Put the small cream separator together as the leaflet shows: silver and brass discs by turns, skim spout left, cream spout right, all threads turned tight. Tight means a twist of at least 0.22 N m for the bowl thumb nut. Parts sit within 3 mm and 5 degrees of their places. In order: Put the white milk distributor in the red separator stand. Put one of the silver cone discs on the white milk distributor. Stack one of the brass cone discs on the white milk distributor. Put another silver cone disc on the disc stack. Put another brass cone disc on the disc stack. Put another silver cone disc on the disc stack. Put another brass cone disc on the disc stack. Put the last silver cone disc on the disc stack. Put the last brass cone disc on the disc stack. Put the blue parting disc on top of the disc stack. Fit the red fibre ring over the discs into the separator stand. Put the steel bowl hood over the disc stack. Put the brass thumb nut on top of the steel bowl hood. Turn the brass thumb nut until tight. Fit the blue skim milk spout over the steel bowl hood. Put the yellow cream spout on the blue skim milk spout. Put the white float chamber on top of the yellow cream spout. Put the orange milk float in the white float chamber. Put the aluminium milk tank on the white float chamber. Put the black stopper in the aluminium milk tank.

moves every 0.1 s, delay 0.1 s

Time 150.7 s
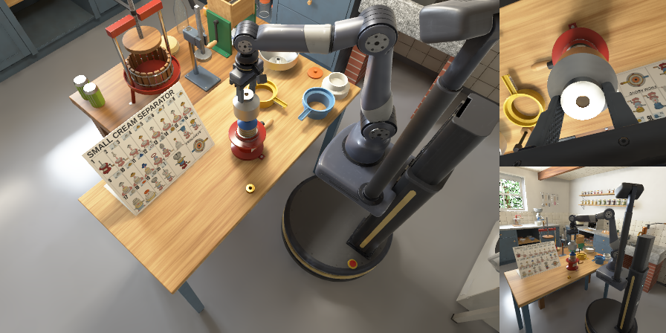C559 R500712445500600500434500425047e582639434

hold
hold
R502499501
R503499501
R502499501
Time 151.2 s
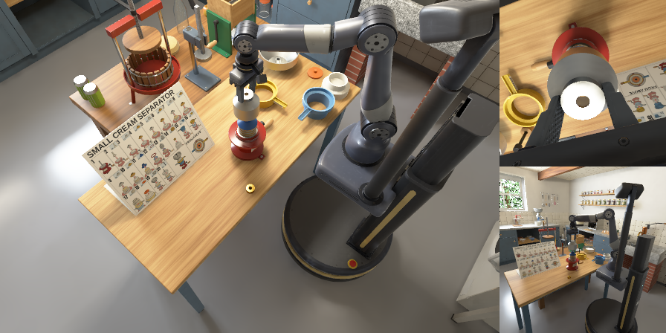C559 R500713446500600500434500425047e582639434

hold
hold
hold
R502512501
R502526501
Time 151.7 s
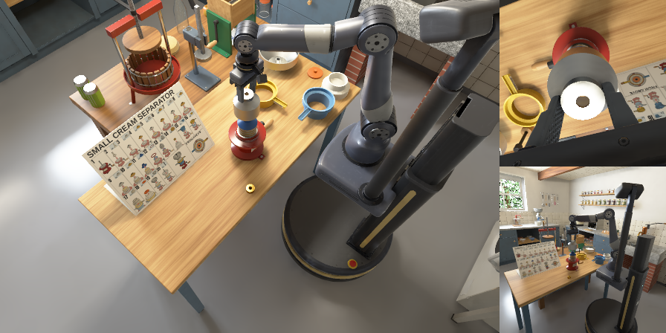C559 R500713446500600500434500425047e582639434

R501532501
R501530500
R501524500
R501516500
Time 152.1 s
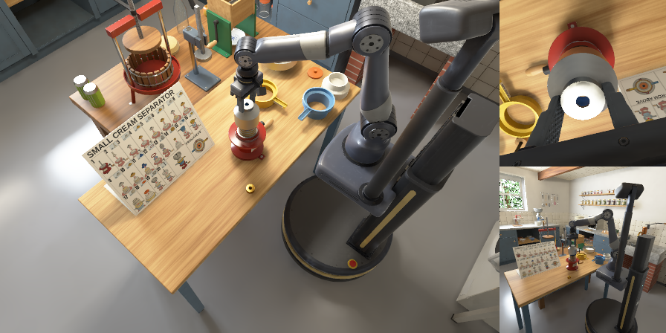C559 R500727446500600500434500425047e579640434

R501517501
R502520501
R501519500
R501515500
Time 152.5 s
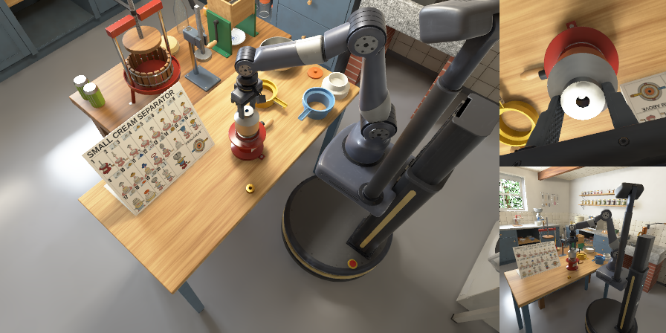C559 R500735446500600500434500425047e576641435

R501512500
R500510500
R500505500
R500502500500500500512
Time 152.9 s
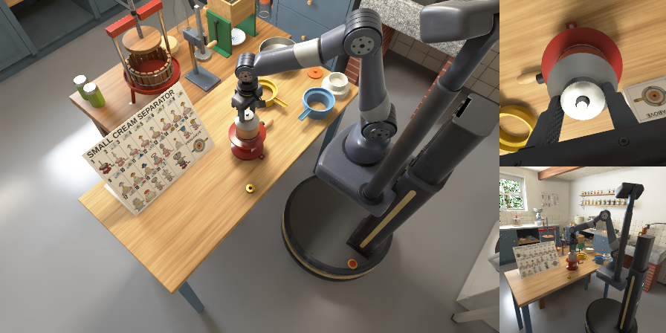C559 R500740446500600500434500425048e574642435

hold
hold
hold
hold
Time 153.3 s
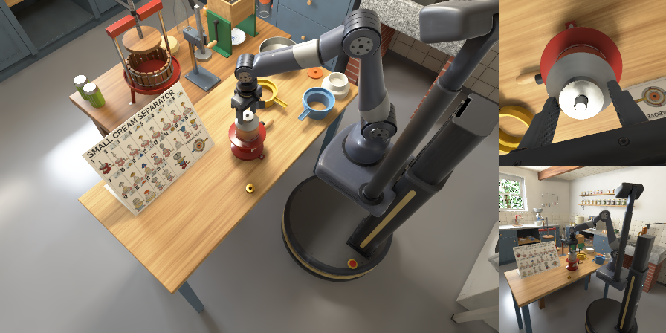C559 R500741446500600500434501425060e573643435

hold
R501484499
R501471495500500501494
R502473485
R503485474
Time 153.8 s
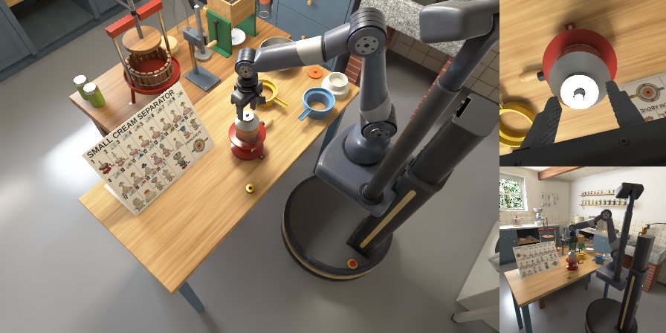C559 R500733444499600500434500425053e576641434

R503503463
R504519455499500499500
R504528452
R504529453
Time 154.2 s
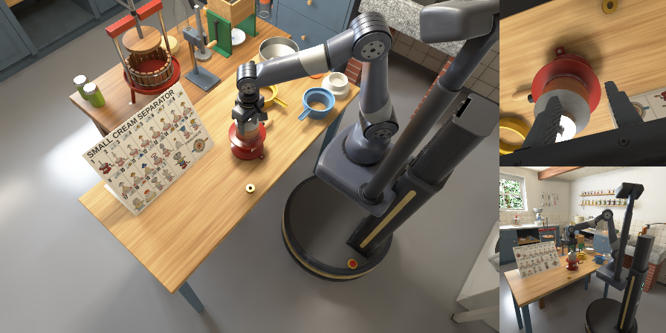C559 R501737427500600500434500425054e577641430

R504531454
R504533456
R503536460
R503541464
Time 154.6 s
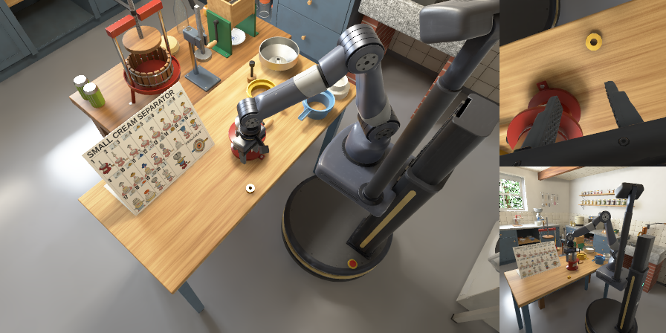C559 R502751407500600500434500425054e571644422

R503546473
R502548481
R502543490
R501534497
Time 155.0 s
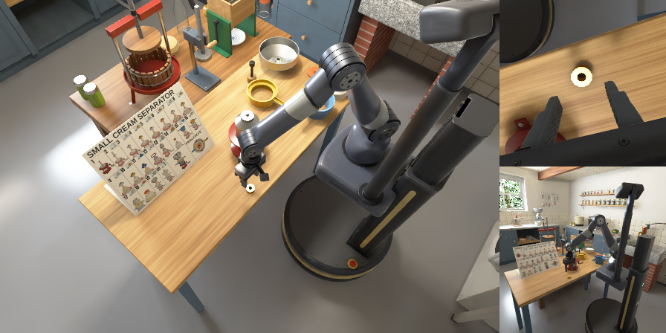C559 R503769396500600500434500425054e560652414

R501519500
hold
hold
hold
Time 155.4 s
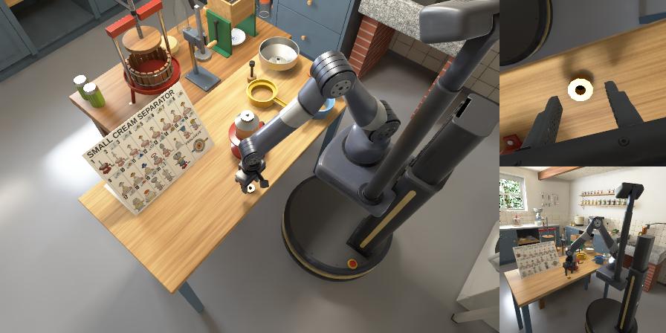C559 R503779395500600500434500425054e555656412

hold
hold
hold
R500499500
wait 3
R501512503
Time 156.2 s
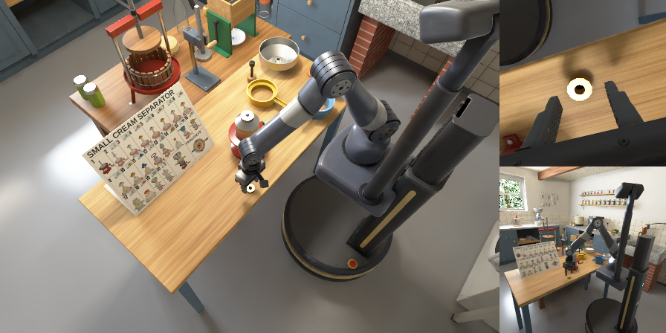C559 R503778395500600500434500425054e555656412

R502524505
R502523504
R502514502
R501506501
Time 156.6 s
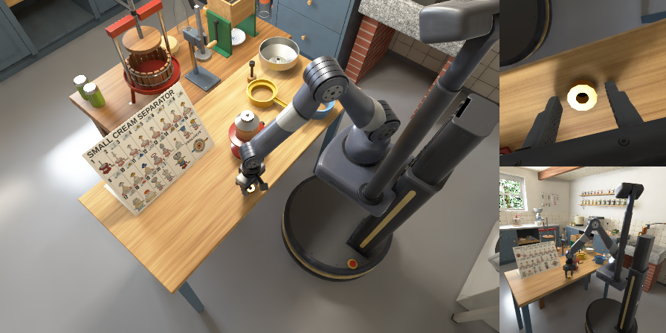C559 R503786396500600500434500425054e551660411

hold
hold
R501499500500501500467
hold
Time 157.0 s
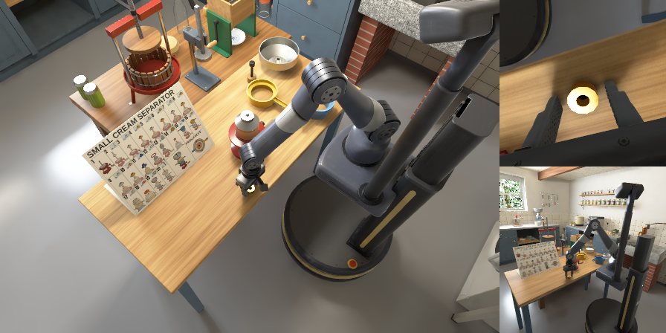C559 R503788396500600500434500425053e550661411

R501500500
hold
hold
hold
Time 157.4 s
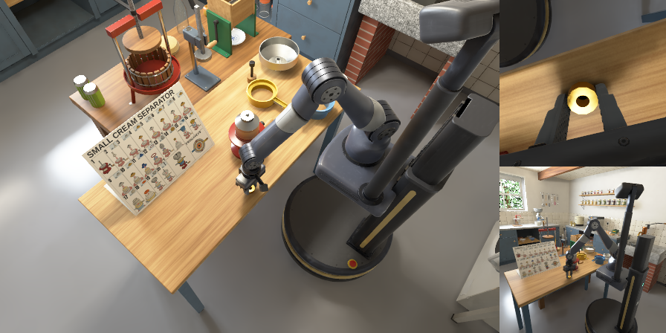C559 R503788396500600500434500425033e550661411

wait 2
R501483501
R501466502500499500500
R500453505500497501500
R500448509500494500500
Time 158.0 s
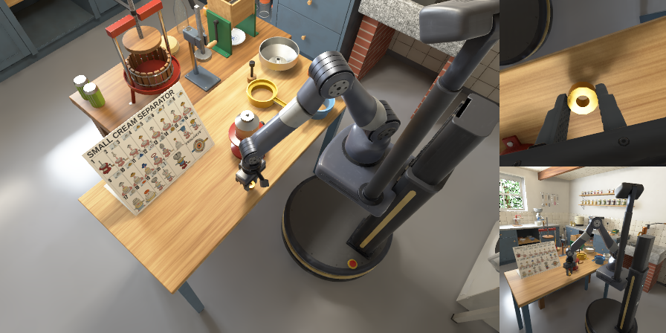C559 R503778397500600500435500424033e554656412

R500447516500490500500
R499449523500486500500
R499456529500483500500
R499464531501481500500
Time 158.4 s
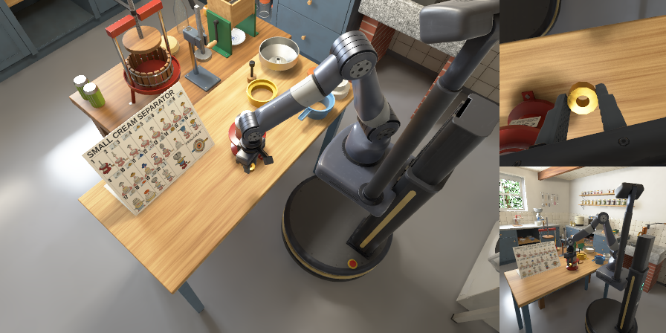C559 R503756405500600499449499414033e567647419

R499472531501481500500
R498476531500481500500
R498477532500481500500
R499478532501481500500
